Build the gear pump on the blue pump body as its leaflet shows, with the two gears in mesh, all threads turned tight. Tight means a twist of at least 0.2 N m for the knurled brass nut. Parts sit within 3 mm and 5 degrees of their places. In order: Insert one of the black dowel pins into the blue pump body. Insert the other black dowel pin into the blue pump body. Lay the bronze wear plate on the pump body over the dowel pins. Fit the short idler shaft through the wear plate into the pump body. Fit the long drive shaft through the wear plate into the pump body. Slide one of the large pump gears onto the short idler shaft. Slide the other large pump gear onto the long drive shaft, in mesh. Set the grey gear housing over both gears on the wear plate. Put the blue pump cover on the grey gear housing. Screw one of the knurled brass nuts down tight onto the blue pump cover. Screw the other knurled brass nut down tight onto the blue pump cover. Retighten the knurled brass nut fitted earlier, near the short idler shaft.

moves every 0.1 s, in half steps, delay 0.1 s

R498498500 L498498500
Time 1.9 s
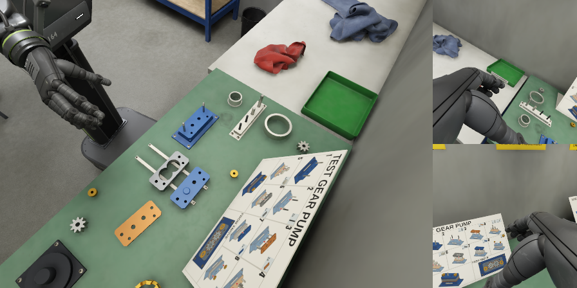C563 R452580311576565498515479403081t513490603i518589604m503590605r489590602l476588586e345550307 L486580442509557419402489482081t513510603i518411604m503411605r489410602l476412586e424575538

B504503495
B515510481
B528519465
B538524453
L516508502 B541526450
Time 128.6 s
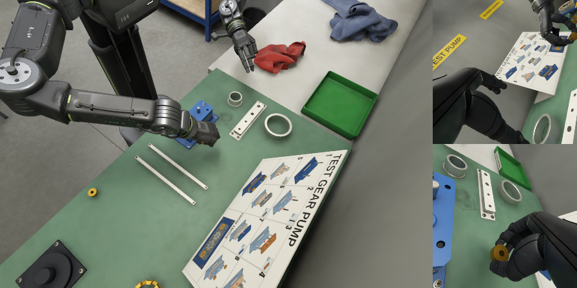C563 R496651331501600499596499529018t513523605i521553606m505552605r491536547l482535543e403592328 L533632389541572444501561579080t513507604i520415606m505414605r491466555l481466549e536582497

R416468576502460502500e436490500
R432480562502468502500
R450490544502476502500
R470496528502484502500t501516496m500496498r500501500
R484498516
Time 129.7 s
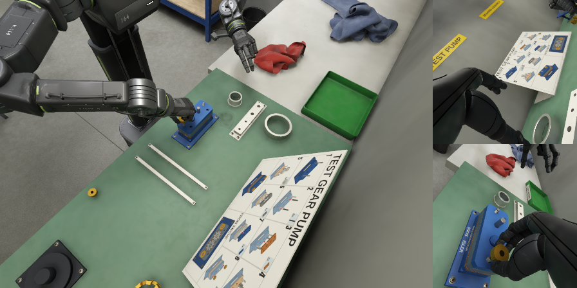C563 R480646345500600500584500554018t512523605i521553606m505553605r491536547l482535543e388590328 L532632389541572444501561579080t513507604i520415606m505414605r491466555l481466549e536582497

R498514500
R498512502
R498510502
R498510502
R498510502
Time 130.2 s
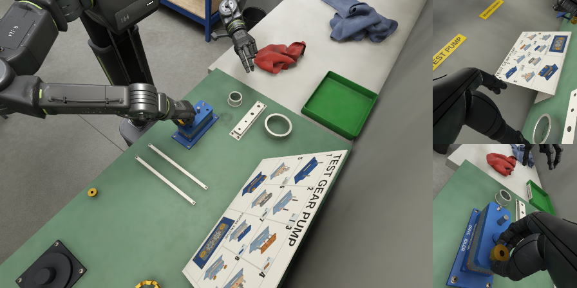C563 R480648345500600501584499554018t512523605i521553606m505553605r491536547l482535543e388591328 L533632389541572444501561579080t513507604i520415606m505414605r491466555l481466549e536582497

R500506502498506500500
R498504500498540500500
R498504500498576502500
R498504502500604502500
R498502502500614500500t504514495i497489496
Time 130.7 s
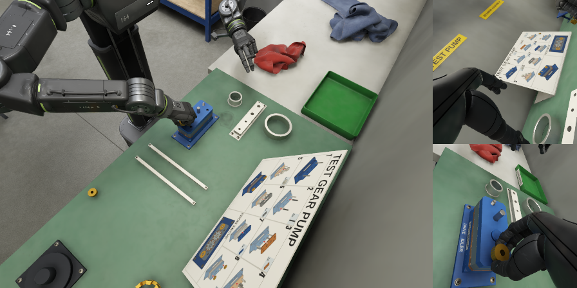C563 R480650345499600500595501530017t512524605i521554606m505553605r491536547l482535543e387591328 L533632389541572444501561579080t513507604i520415606m505414605r491466555l481466549e536582497

R500502502500618498500
R500500500500614496500
R500500500498584494500e528504496
hold
R500500502
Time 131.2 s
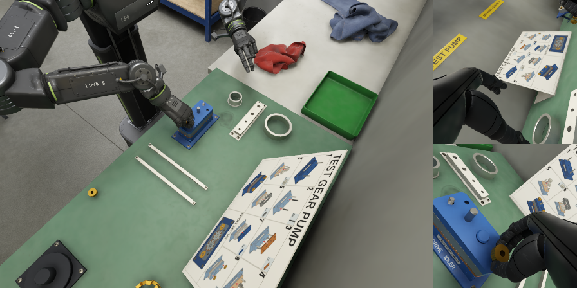C563 R480650345500600501591500458018t512522604i520553605m505552604r491536547l482535543e388592328 L533632389541572444501561579080t513507604i520415606m505414605r491466555l481466549e536582497

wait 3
Rt502508499i499495499m500498500
Rt500501500i500500501m500499500
Rt500499500i500501500m500501500
Rt500499500i500502500m500502500
Rt500498500m500503500
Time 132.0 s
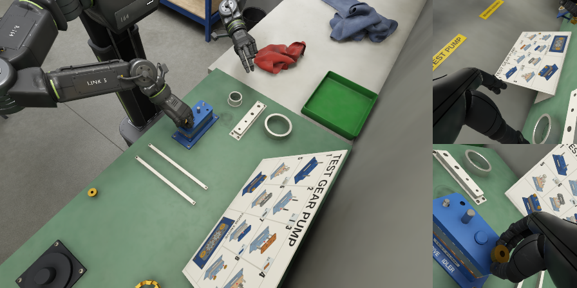C563 R480650345501600500589500454021t512520604i520554606m505553605r491536547l482535543e389591328 L532632389541572444501561579080t513507604i520415606m505414605r491466555l481466549e536582497

Rt500498500i500503500m500503500
Rt501492500i500509500m500510500r500498502l500500502
Rt501492500i500511500m500511500r500499503l500499503
Rt500495500r500498505l501498505
Rt500498500r500500504
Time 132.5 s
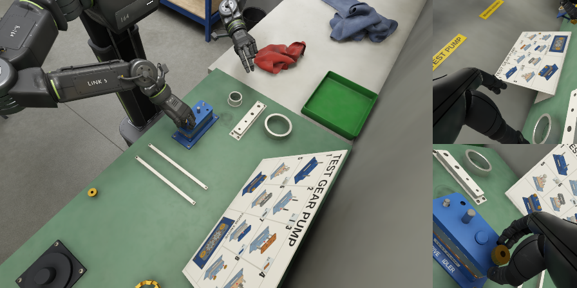C563 R480650345500600500589500454039t513513605i520565606m505564605r491535549l482534545e389592328 L533632389541572444501561579080t513507604i520415606m505414605r491466555l481466549e536582497

Rr500500502l500500502
Rr500500502l500500501
R502498500l500500501
R510496496r500500502
R516496494l500500501
R518496492r500500501
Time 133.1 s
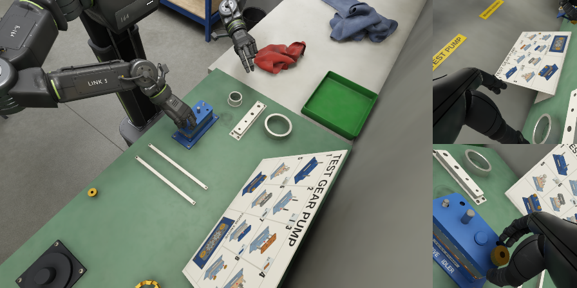C563 R480650345500600500589500454043t513512605i520567606m505566605r491534554l482533549e390592328 L533632389541572444501561579080t513507604i520415606m505414605r491466555l481466549e536582497

R518496496
R518496504500500500500r500499501l501500501
R520498508t500505500
R524498506t501507500
R526498500t502510500
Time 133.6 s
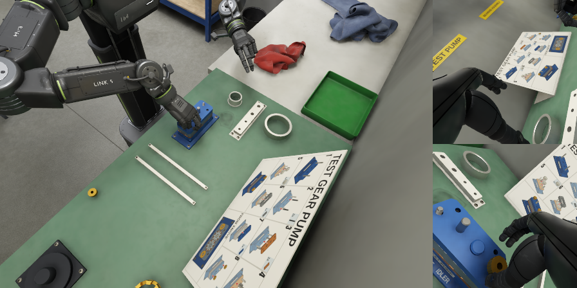C563 R484649344500600500589500454049t511505604i520567606m505566605r492534556l482533550e394591327 L532632389541572444501561579080t513507604i520415606m505414605r491466555l481466549e536582497

R524498492t502513500
R518500482t500516499
R510500476t497517499
R498500474t494514498
R486500476t492509499
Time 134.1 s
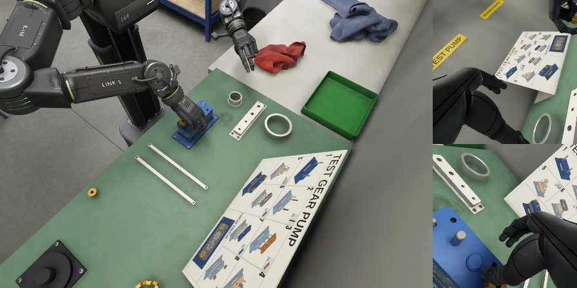C563 R489649343500600500589500454041t520513604i520567606m505566605r492534556l482533550e397592327 L533632390541572444501561579080t513507604i520415606m505414605r491466555l481466549e536582497

R478500482t492502500
R474500492t495497500
R474500504t497494501
R478500514t499492501
R482500520t501490501
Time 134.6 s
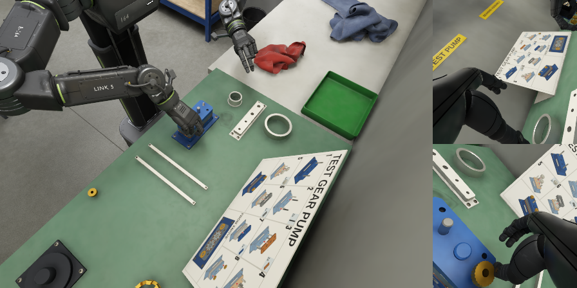C563 R485649339500600500589500454032t509522603i520567606m505566605r492534556l482533550e393592327 L532632389541572444501561579080t513507604i520415606m505414605r491466555l481466549e536582497

R490500526t503489502
R498498528t506488502
R510498528t508490501
R518498522t511495501
R526498514t511500500
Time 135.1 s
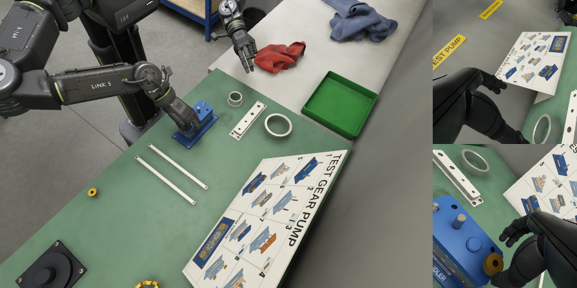C563 R483650343500600500589500454046t506508604i520567606m505566605r492534556l482533550e392592327 L532632389541572444501561579080t513507604i520415606m505414605r491466555l481466549e536582497

R526498502t509504500
R524498492t506508500
R518498484t503510500
R508498478t499512500
R498498476t497512500
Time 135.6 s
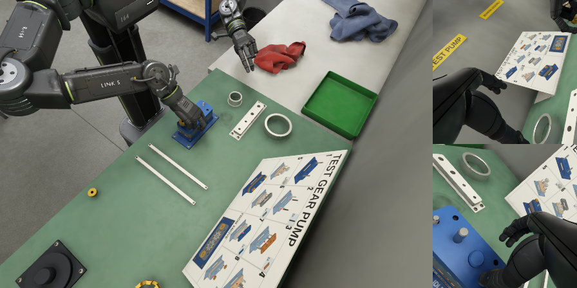C563 R488650344500600500589500454050t520504604i520567606m505566605r492534556l482533550e397592327 L533632389541572444501561579080t513507604i520415606m505414605r491466555l481466549e536582497

R488500476t495511500
R480500480t493507500
R474502488t491502501
R472502498t489496501
R472502508t487490501
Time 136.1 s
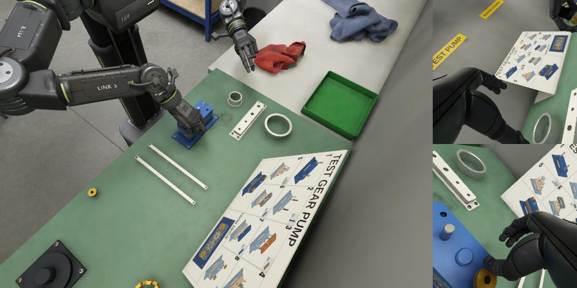C563 R487649340500600500589500454030t523524603i520567606m505566605r492534556l482533550e394592327 L533632389541572444501561579080t513507604i520415606m505414605r491466555l481466549e536582497

R476502516t485485501
R484504526t488479502e502498500
R492502526t494476502e510498500
Rt500480501e512498500
Rt504488500
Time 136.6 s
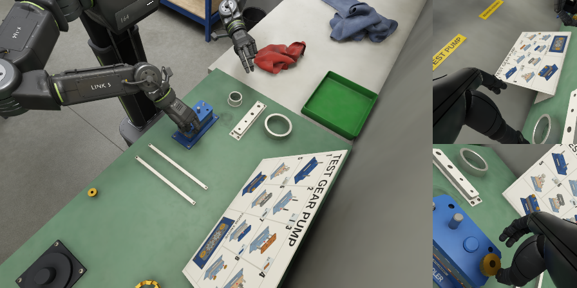C563 R483650342500600500589500454041t502513603i520567606m505566605r492534556l482533550e392592327 L532632389541572444501561579080t513507604i520415606m505414605r491466555l481466549e536582497

R500500504t507500501
Rt507507501
Rt506508501
Rt505508500
Rt505508500
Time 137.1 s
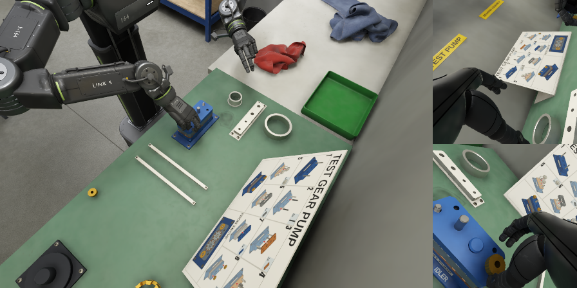C563 R483650343500600500589500454048t509506604i520567606m505566605r492534556l482533550e392592327 L532632389541572444501561579080t513507604i520415606m505414605r491466555l481466549e536582497

R506500504t505509500
R512500510t505509500
R520500512t505510500
R526500508t505512500
R528500500t505514499
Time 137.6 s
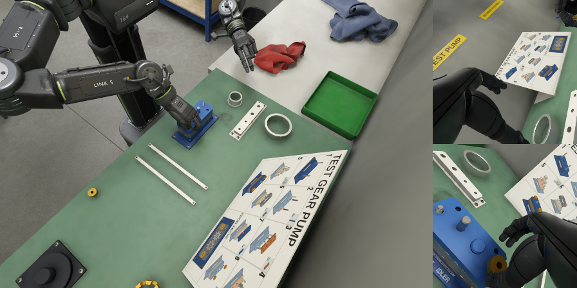C563 R484650344500600500589500454048t511506604i520567606m505566605r492534556l482533550e394592327 L532632389541572444501561579080t513507604i520415606m505414605r491466555l481466549e536582497

R524500490t502515499
R516500482t499515499
R506498476t496510499
R496498476t494505499
R488498478t493500500
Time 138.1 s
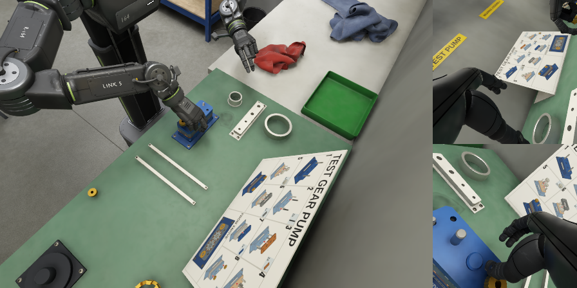C563 R489650343500600500589500454034t519520604i520567606m505566605r492534556l482533550e397592327 L533632389541572444501561579080t513507604i520415606m505414605r491466555l481466549e536582497

R480498484t493496500
R476498492t495493501
R474500502t495490501
R476500512t497488501
R480500520t499486501
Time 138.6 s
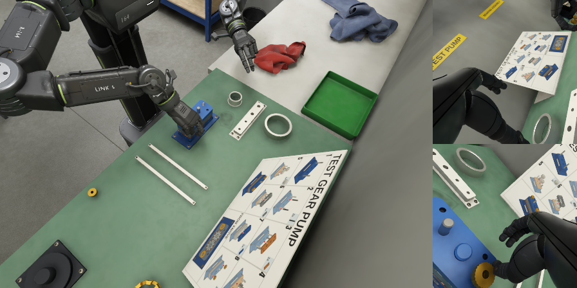C563 R486650339500600500589500454031t510524603i520567606m505566605r492534556l482533550e393592327 L533632389541572444501561579080t513507604i520415606m505414605r491466555l481466549e536582497

R488500526t502485501
R498500528t505487501
R510498528t507491501
R518498522t508496501
R524498512t508501501e530492498
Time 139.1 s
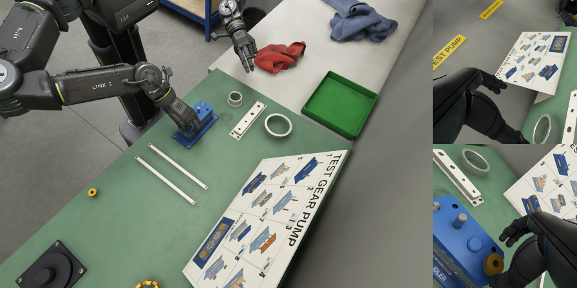C563 R483650343500600500589500454049t507505604i520567606m505566605r492534556l482533550e392593327 L532632389541572444501561579080t513507604i520415606m505414605r491466555l481466549e536582497

R524500500t505505501e530494500
R522498492t504508501
R516500484t502511500
R508500478t499513500
R498500474t496514500
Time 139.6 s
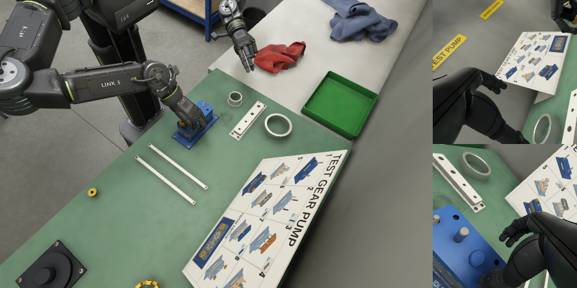C563 R488650344500600500589500454052t519502605i520567606m505566605r492534556l482533550e397592327 L532632389541572444501561579080t513507604i520415606m505414605r491466555l481466549e536582497

R488500474t495513500
R480500478t492510500
R472502488t490503500
R470502498t489497500
R472502510t487492500
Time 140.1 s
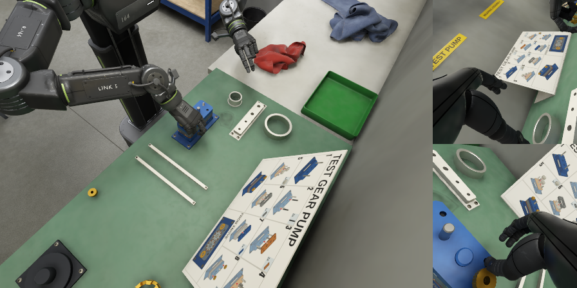C563 R487650340500600500589500454030t521524603i520567606m505566605r492534556l482533550e394592327 L533632389541572444501561579080t513507604i520415606m505414605r491466555l481466549e536582497

R478502518t488486501
R486502526t492482501
R496502528t498481502
R508500528t502485501
R516498522t505490501
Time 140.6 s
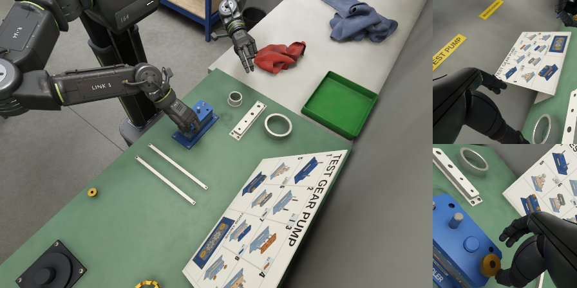C563 R483650342500600500589500454040t502514603i520567606m505566605r492534556l482533550e392592327 L532632389541572444501561579080t513507604i520415606m505414605r491466555l481466549e536582497

R522498514t509496501
R524498502t511501501
R522498494t512505501
R520498484t510510501
R512500478t504513500
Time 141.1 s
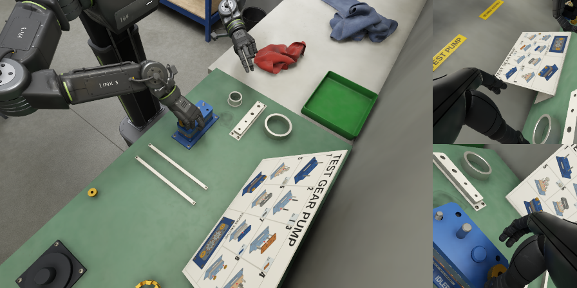C563 R487650344500600500589500454055t512499604i520567606m505566605r492534556l482533550e396593327 L532632389541572444501561579080t513507604i520415606m505414605r491466555l481466549e536582497

R502500474t499516500
R490500474t494517500
R480500480t492513500
R474500486t488511500
R470500496t486504500
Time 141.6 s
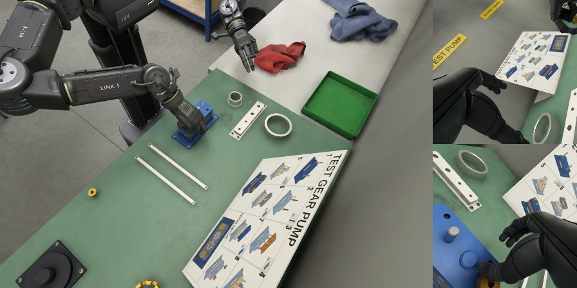C563 R488650341500600500589500454038t526516604i520567606m505566605r492534556l482533550e395593327 L533632390541572444501561579080t513507604i520415606m505414605r491466555l481466549e536582497

R472502506t486496500
R476502516t488490501
R486502524t492485502e502496500
R492502526t497482502
Rt501482502
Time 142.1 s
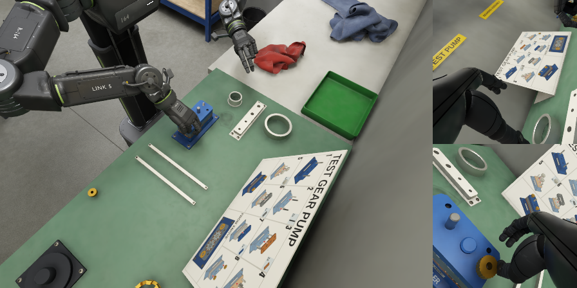C563 R484650341500600500589500454029t505525602i520567606m505566605r492534556l482533550e392592327 L532632389541572444501561579080t513507604i520415606m505414605r491466555l481466549e536582497

Rt505486501
Rt508492501
Rt509497501
Rt506503501
R498498502500498500500t504501500i500497499m500498500
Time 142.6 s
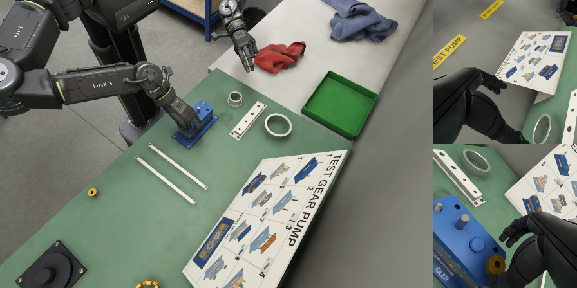C563 R483650343500600500589500454049t509505604i520567606m505566605r492534556l482533550e392592327 L533632389541572444501561579080t513507604i520415606m505414605r491466555l481466549e536582497

R492498506500486500500t502505500i500498499m500499500
R484498512500474500500t502513499i500495499m500495499r500500498l500500498
R478500514500464500500t502523498i499491499m500492498r500500497
R476500516500456500500t502526495i499489498m500489497l501500498
R482500512500430500500t502520496m500493498r500500498l501500498
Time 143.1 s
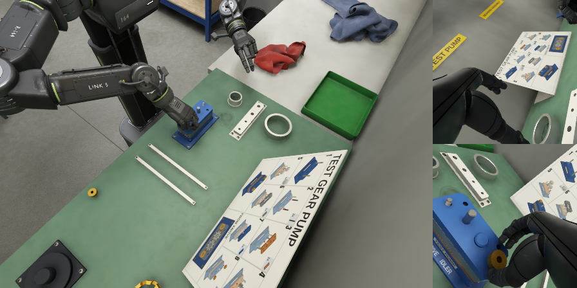C563 R481651345500600500594500465033t513515604i519561604m505561604r492534554l482533549e389592328 L533632389541572444501561579080t513507604i520415606m505414605r491466555l481466549e536582497

R490500506500402500500t500495501i501506501m500505502r500500502l500500502
R496498502502384500500t500490502i501507502m501508503r500500502l500500502
R498496500502378498500t500493502i501504502m501505503r500500502
R502494500502404496500t501511498i500496500m500495499r500501500
R502494502502442496500t502524494i499489498m499489497r500500498l500500498
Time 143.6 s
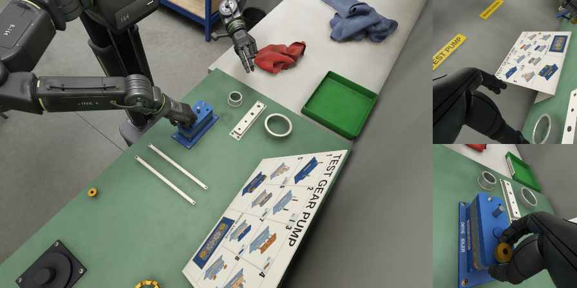C563 R479651345498600500595502531033t513517605i520562605m506563606r492533555l482533550e386591328 L533632389541572444501561579080t513507604i520415606m505414605r491466555l481466549e536582497

R502496502t502528490i498486496m499486495
Rr500500498l501500498
Rt501523491i499489497m500489497r500500498l501500498
Rt500522491r500500498
R500498502500512500500m500490496r500500498l500500498
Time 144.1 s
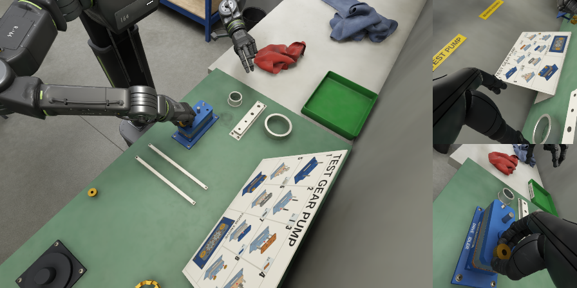C563 R479651345500600501584500554018t515526604i519556605m504556604r492534552l483533547e388592328 L532632389541572444501561579080t513507604i520415606m505414605r491466555l481466549e536582497

R500498502500530500500i499490497r500500498l500500498e490488500
R500498504500544500500
R500498504498550500500r500501498l500501498
R502498502498552500500
R502498502500554498500
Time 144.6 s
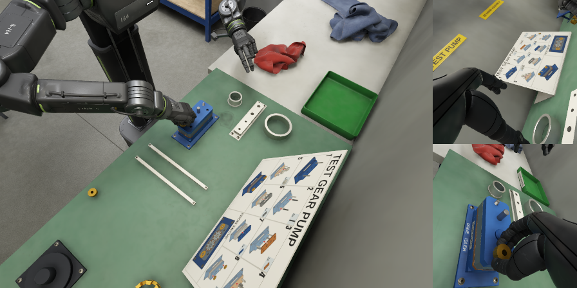C563 R479651346500600501593500536017t513526604i520555605m505556604r492534549l482533544e386590328 L532632389541572444501561579080t513507604i520415606m505414605r491466555l481466549e536582497

R502498502500554498500
R502498502500554498500r500501499l500501499
R502498502500552500500
R502498502500552500500
R502498500500552500500
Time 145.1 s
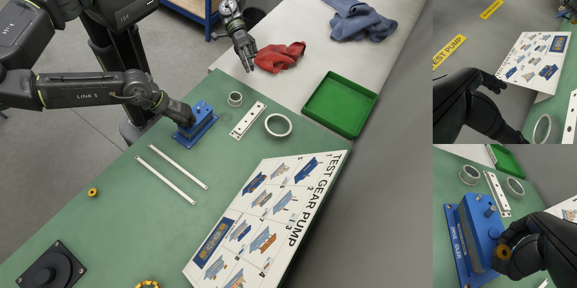C563 R479651346500600501600500498017t513526604i520555605m505556604r492535548l482535543e385590328 L532632389541572444501561579080t513507604i520415606m505414605r491466555l481466549e536582497

R502498500498554500500r499501499
R502498500498554500500e524504496
R502496500498554500500
R502496500498542500500
hold
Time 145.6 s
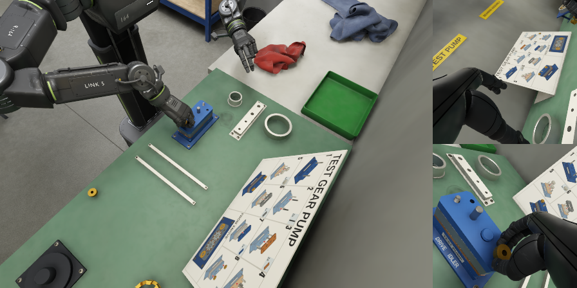C563 R479651346500600501592500460017t513526604i520555605m505556604r491536547l482535542e388591328 L532632389541572444501561579080t513507604i520415606m505414605r491466555l481466549e536582497

Rt503523490i499492497
hold
hold
Rt503521492i498493498m500491497
Rt501510497i499497499m500496498
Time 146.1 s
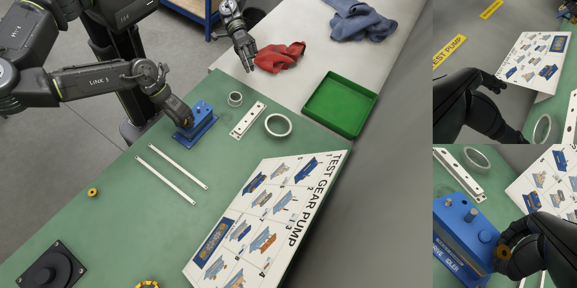C563 R479651346500600500587500451017t513526604i520555604m505556604r491536547l482535542e390592328 L532632389541572444501561579080t513507604i520415606m505414605r491466555l481466549e536582497

Rt499500500i501500500m500501500
Rt500499500i501501500
Rt500499500i500502500m500502500
Rt500499499i500503500m500502500
Rt500498499i500504500m500504500
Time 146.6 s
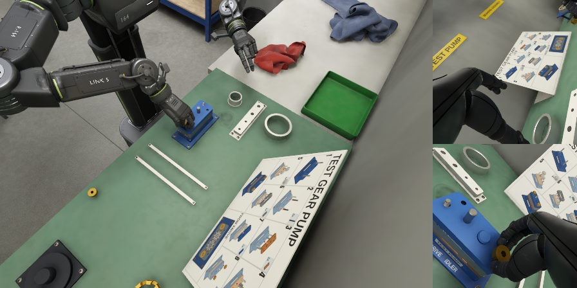C563 R480650346500600500587500451022t513522604i520556604m505558604r491536547l482535542e390592327 L533632389541572444501561579080t513507604i520415606m505414605r491466555l481466549e536582497

Rt500494500i500505501m500504501r500499503l500499503
Rt500494501
R498500502t500496501r500499506l500499505
Rr500499504l500499502
R498500502500480500500r500500503l500500501
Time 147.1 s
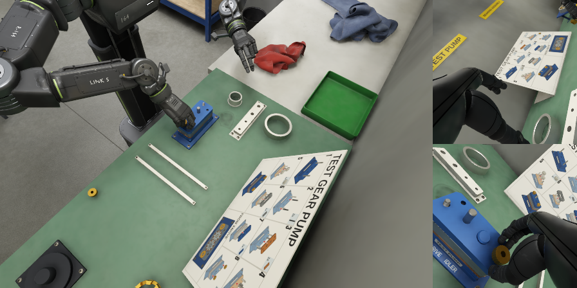C563 R480650346500600500587500451034t513516604i520562605m505562605r491535551l482534546e390592327 L533632389541572444501561579080t513507604i520415606m505414605r491466555l481466549e536582497

R498500502500454500500r500500502l501500501
R496500500500428500500
R496498500502414500500e474484502
R496496500502408498500r500500501l500500501
R498496498502406498500l500500501
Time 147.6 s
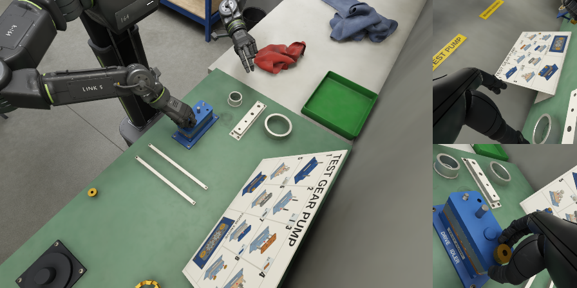C563 R479651346499600500599501483034t513516605i520562605m505562605r491534554l482533548e386591328 L532632389541572444501561579080t513507604i520415606m505414605r491466555l481466549e536582497

R500496498500406496500l500500501
R502496498500408496500t500502500i500499500m500499500l500500501
R502496500500428496500t500506500i500495500m500495500
R500496502502456498500
Rt500505500i500495500m500495500
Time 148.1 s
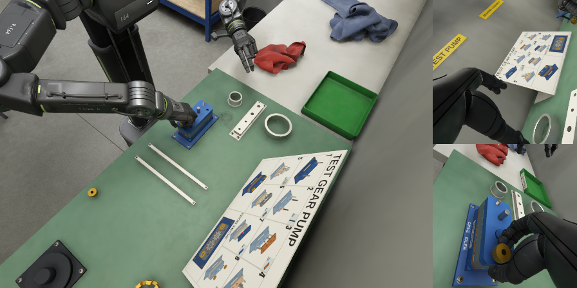C563 R479651345500600500588500547030t513518605i520560605m505561605r491534555l482533549e388590328 L533632389541572444501561579080t513507604i520415606m505414605r491466555l481466549e536582497

Rt500505500i500494500m500495500
Rt500505500i500499500m501497500
Rt500502500m501500500
Rt501507498i499494498m500496498
Rt502516494i498489497m499491496r500500498l501500498
Rt502518494i498488497m499489496
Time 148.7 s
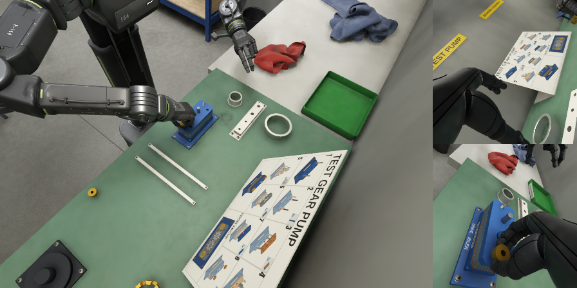C563 R479651345500600501584500554020t513524605i520556606m505557605r491534555l482533550e389590328 L533632389541572444501561579080t513507604i520415606m505414605r491466555l481466549e536582497

Rr500500498
Rr500500498l501500498
Rr500500498
R498498502500512498500r500500498l500500498
R498498502500530500500
R498498502500544500500r500500498l500500498
R500498502500550500500t502518493i498489496r500500498e488486502 Le500500498
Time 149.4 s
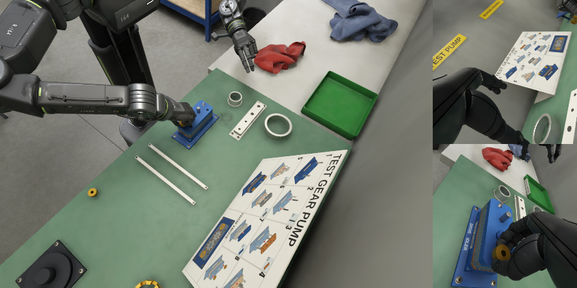C563 R479651346500600501589500546018t512525604i520555606m504555605r492534551l482533545e388590328 L533632389541572444501561579080t513507604i520415606m505414605r491466555l481466549e536582497

R500498502500552500500t503521493i498488496m501489496r500500498l500501498
R500498502500552500500t503523491i498486495m500488495r500501498
R500498502500552500500t503525490m500487495
R498498502500554500500l500501499
R500498502500554498500r500501499
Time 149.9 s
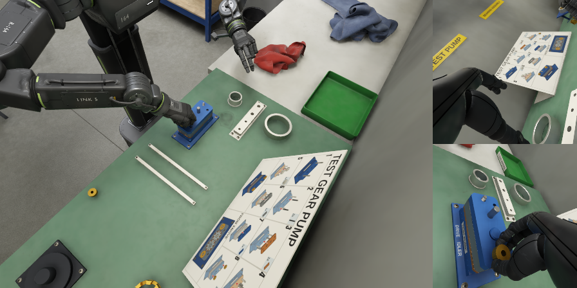C563 R479651346500600501600500510017t512525604i521554605m505555605r492535548l482534543e385588328 L533632389541572444501561579080t513507604i520415606m505414605r491466555l481466549e536582497

R500498502500554498500
R500498502500552500500
R500498502500552500500
R500498502500552500500
R500498502500552500500e530498496
